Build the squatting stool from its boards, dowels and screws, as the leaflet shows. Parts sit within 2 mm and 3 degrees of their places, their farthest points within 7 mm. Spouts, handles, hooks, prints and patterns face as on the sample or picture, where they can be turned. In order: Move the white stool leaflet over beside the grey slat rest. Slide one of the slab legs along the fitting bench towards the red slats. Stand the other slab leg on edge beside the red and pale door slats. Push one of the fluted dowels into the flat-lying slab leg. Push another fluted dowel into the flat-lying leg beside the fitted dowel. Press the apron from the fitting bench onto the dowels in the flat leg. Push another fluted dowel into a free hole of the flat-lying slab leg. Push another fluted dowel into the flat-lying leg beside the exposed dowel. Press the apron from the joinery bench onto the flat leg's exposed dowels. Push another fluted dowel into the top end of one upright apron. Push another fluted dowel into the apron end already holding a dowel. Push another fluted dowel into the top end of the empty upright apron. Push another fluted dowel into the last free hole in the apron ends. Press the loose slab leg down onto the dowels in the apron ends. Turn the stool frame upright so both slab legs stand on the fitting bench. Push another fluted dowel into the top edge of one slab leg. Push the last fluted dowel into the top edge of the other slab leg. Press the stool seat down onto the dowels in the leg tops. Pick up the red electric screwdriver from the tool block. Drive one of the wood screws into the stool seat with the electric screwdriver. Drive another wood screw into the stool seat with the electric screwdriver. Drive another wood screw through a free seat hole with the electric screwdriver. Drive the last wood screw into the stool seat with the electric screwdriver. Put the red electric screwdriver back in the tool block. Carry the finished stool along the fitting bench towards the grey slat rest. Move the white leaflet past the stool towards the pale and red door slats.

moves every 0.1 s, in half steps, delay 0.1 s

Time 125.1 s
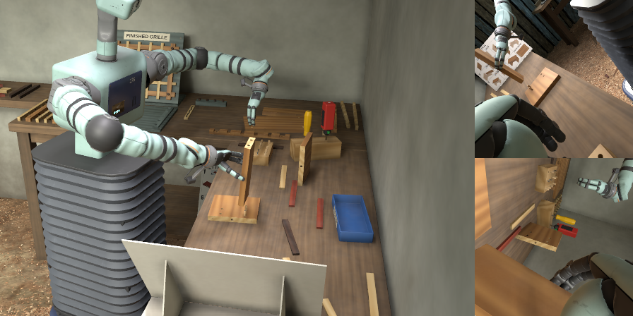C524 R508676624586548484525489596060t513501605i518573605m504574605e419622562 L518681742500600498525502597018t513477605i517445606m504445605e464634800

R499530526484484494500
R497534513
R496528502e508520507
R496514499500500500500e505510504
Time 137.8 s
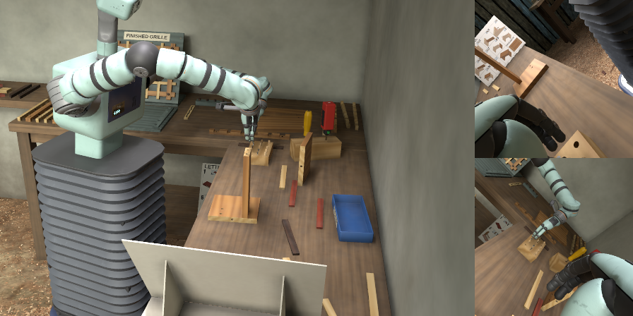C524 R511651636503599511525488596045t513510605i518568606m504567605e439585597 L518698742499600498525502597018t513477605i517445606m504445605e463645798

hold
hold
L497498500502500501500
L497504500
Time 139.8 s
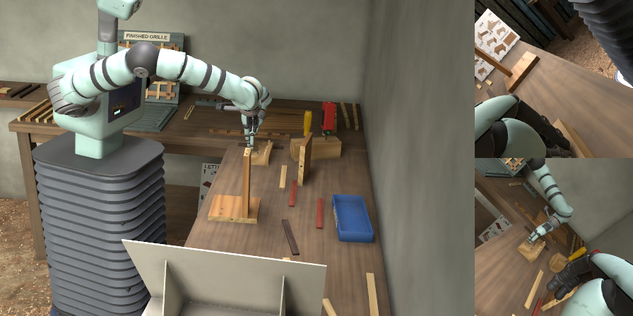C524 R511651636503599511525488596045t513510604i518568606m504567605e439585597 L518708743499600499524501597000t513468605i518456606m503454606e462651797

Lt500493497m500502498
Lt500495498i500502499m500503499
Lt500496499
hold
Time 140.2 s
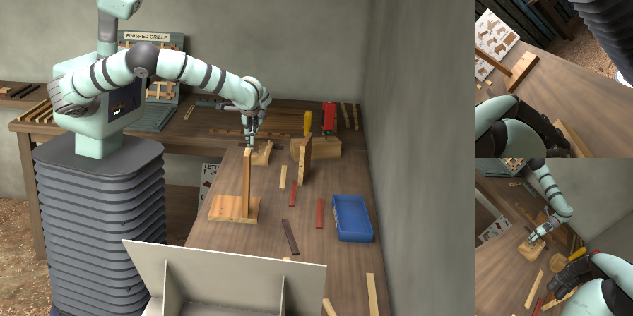C524 R511651636503599511525488596045t513510604i518568606m504567605e439585597 L518708743499600499524501597000t513466604i518458605m503453605e462651797

hold
L496490499
L496482499
L497476497498502499500
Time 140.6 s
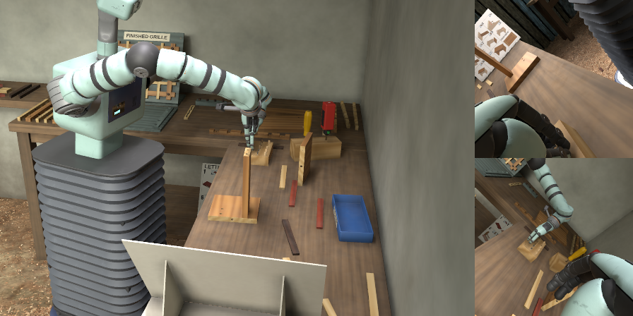C524 R511651636503599511525488596045t513510604i518568606m504567605e439585597 L517707743499600499524501597000t513466604i518457605m503453606e462651797

L497472497m501504498
L498460499
L495450493500498500500
L486458464499494502500t500496499
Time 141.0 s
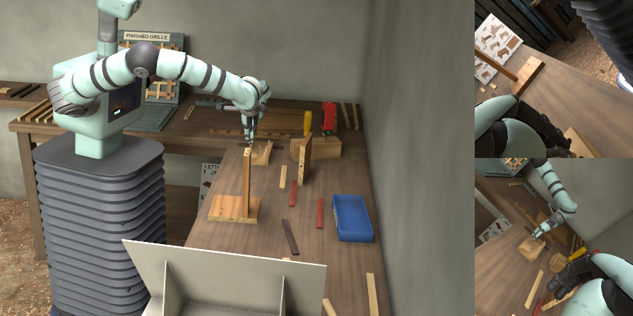C524 R511651636503599511525488596045t513510604i518568606m504567605e439585597 L518700742500600498525502597000t513466604i518457605m504454605e462647798

L480472432499488502500
L476484412498484499500t500495498
L475496404498484499500
L475502401497484500500
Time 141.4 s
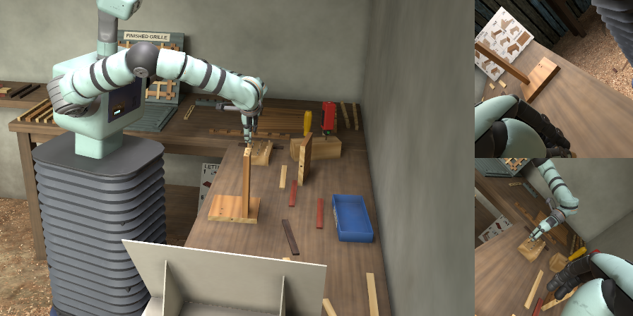C524 R511651636503599511525488596045t513510604i518568606m504567605e439585597 L513696727500600498515502599000t513466604i518457605m504454605e464645798

L473502400497482500500i500502499
L472502401496482499500
L472502401496482499500
L472502398497482500500e530544447
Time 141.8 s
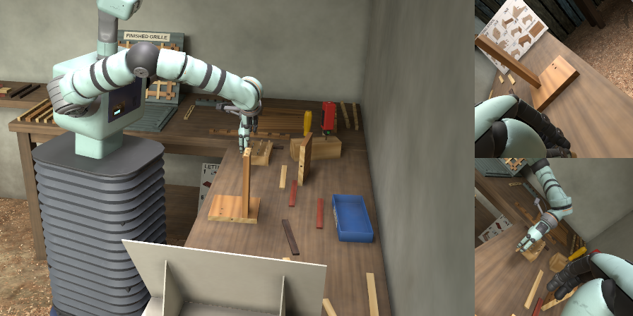C524 R511651636503599511525488596045t513510604i518568606m504567605e439585597 L508697705500600497502503600000t513466604i518458604m504454605e470651791

L472502398497482500500e530548438
L473502400497484497500e529548433
L472502401497484497500e528550426
L472502401497482500500i499500501m500505498e523548419
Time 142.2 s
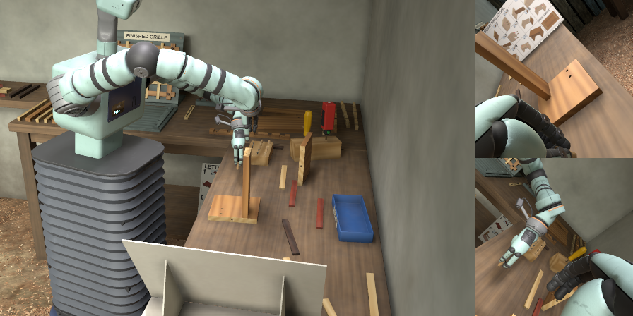C524 R511651636503599511525488596045t513510604i518568606m504567605e439585597 L503698683501600495489505599000t513466604i518458604m504454605e477660779

L473502400497482500500e519546411
L470502400498482499500e515542407
L470502400498482499500t499495499i500502499e508540403
L472502401498484499500
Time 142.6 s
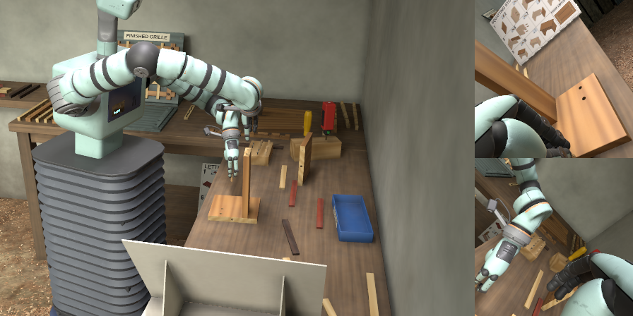C524 R511651636503599511525488596045t513510604i518568606m504567605e439585597 L497699661501600495475506597000t513466604i517457606m503454605e481670760

L472504401498484499500
L472504401497482497500
L474506405497482497500
L477518419498486499500
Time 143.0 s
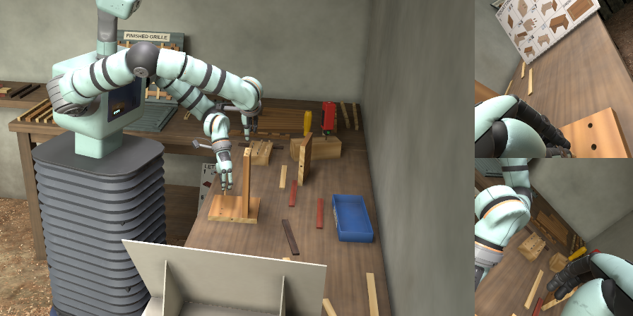C524 R511651636503599511525488596045t513510604i518568606m504567605e439585597 L492701639503600493463507593000t513466604i518458605m503454605e481676738

L482530439498490499500
L488532468
L497526492
L499516502
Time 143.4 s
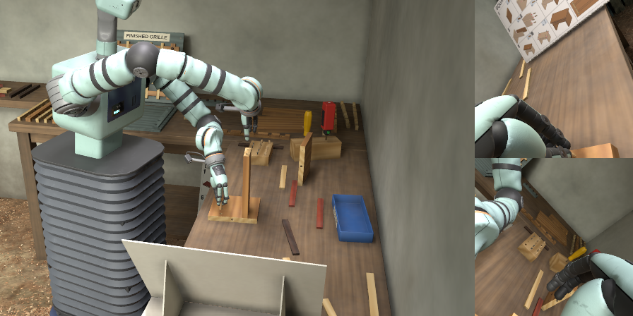C524 R511651636503599512525488596045t513510604i518568606m504567605e439585597 L489707628504600493457508590000t513466604i518458605m503454605e477680725

hold
hold
hold
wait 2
L500496503
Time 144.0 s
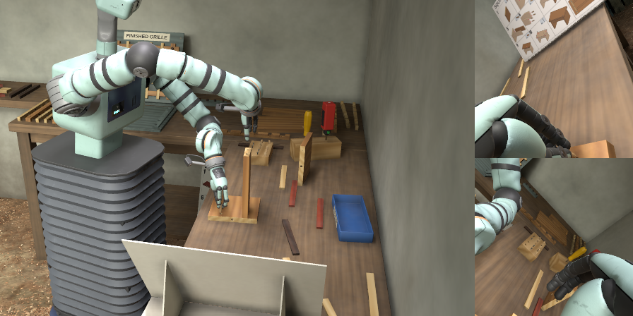C524 R511651636503599512525488596045t513510604i518568606m504567605e439585597 L489708628504600493457508590000t513466604i518458605m503454605e476680725

L500496503500498500500
hold
hold
L497500503
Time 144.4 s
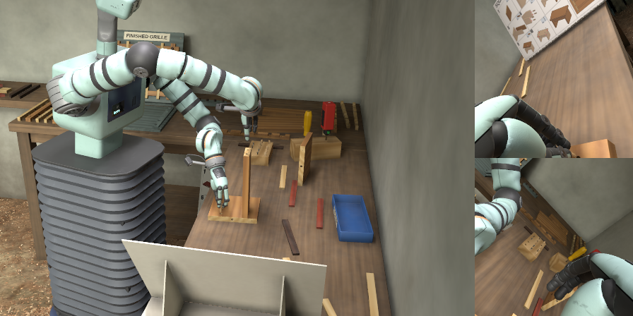C524 R511651636503599512525488596045t513510604i518568606m504567605e439585597 L489708628504600493457508590000t513466604i518458605m503454605e476681725

L496504505
L497504503
L500502500
L500502500
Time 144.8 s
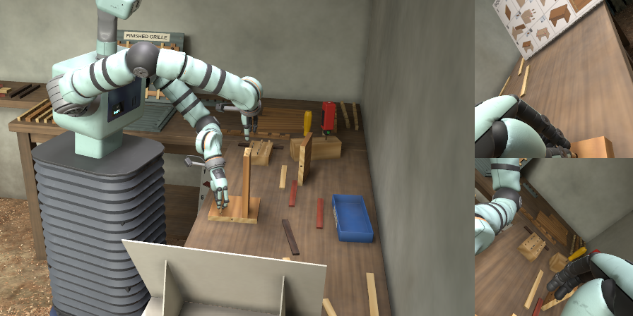C524 R511651636503599512525488596045t513510604i518568606m504567605e439585597 L489710629504600493457508590000t513466604i518458605m503454605e476681726

hold
hold
L497498500
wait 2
L499500502
Lt499496499m500503499
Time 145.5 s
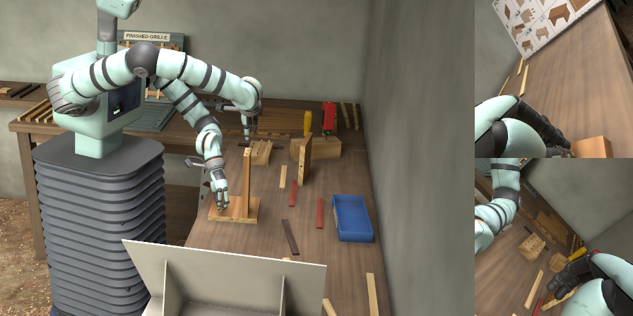C524 R511651636503599512525488596045t513510604i518568606m504567605e439585597 L489710629504600493457508590000t513466604i518458605m503454605e475681726

Lt500499500i500501500m500501500
L499498502t500501500i500499500m500499500
Lt500502500i500499500m500499500
Lt500502500i500498500m500498500
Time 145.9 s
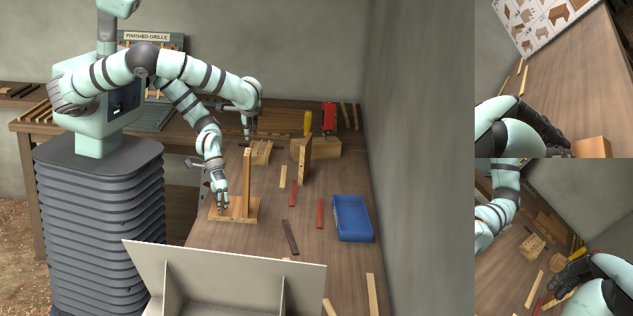C524 R511651636503599512525488596045t513510604i518568606m504567605e439585597 L489711629504600493457508590000t513467605i518457605m503453606e475681726

Lt500503500i500497500m500498500
Lt500506500i500492500m500494500
Lt500507500i500488499m500492499
Li499488499m500495499
